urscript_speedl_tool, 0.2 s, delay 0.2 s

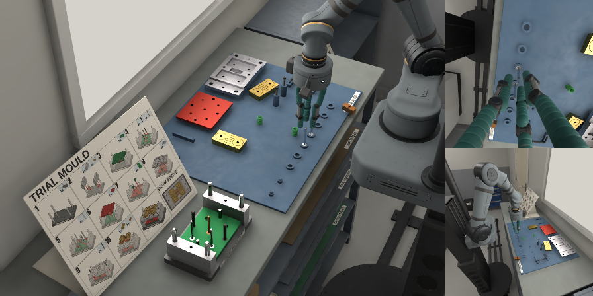R 226 1228 1467, -1 100 -1, -90 -2 -43, 23. Base. Camera 1331, 0 67 74, 100 1 0

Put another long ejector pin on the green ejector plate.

speedl(in_tool([-0.002, -0.001, 0.001, 0.00, 0.00, 0.00]), a=5)
rq_move(209)
set_base([0.000, 0.000, 0.00])
